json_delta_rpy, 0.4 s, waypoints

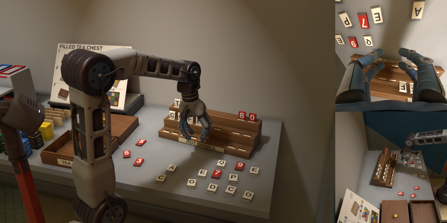R 697 -195 887, 8 -11 -99, 5 99 -11, 34, tips 18 -25 147, 18 25 147, -18 25 147, -18 -25 147. Base. Camera -333 -499 1510, 83 34 -44, 35 -94 -6

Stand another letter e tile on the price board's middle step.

{"arm": {"position": {"x": -50.2, "y": -22.7, "z": -12.6}, "rotation": {"roll": 1.4, "pitch": 26.7, "yaw": 1.8}, "thumb": {"thumb_x": 0.0, "thumb_y": -0.2, "thumb_z": 0.0}, "index": {"index_x": 0.0, "index_y": 0.1, "index_z": 0.0}, "middle": {"middle_x": 0.0, "middle_y": -0.1, "middle_z": 0.1}, "ring": {"ring_x": 0.0, "ring_y": 0.4, "ring_z": 0.2}}, "base": {"forward": 0.0, "left": 0.2, "turn_left": 0.0}}
